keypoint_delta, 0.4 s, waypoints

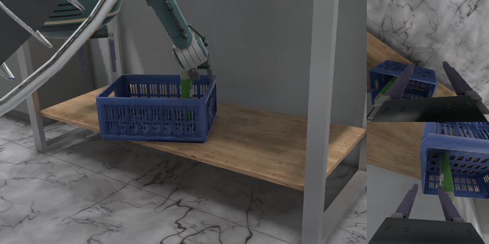R 40 469 1553, 13 74 66, -98 -1 20, 52. L -280 359 1356, 0 100 0, -99 0 -14, 80. Camera 682, -2 38 93, 100 6 0

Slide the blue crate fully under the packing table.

R517506499498492508507493506 L500500500499500501499500501
